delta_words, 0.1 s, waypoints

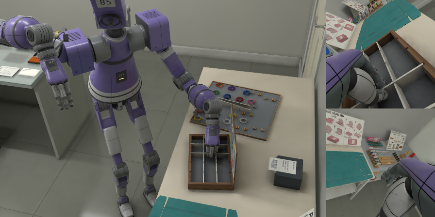R -390 826 1083, 0 100 0, 43 0 -90, 96, tips 15 -12 123, 21 106 124, 4 106 125, -13 107 122. L 143 1359 1280, 0 100 -9, 6 9 99, 0, tips 15 -40 124, 20 -52 125, 8 -52 124, -11 -43 56. Base. Camera 1397, -4 64 77, 100 6 0

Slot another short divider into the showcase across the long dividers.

R right 1 tipaway 0 L down 6 tipaway 0t501491496i500505498m499505498r500500500 B500500499
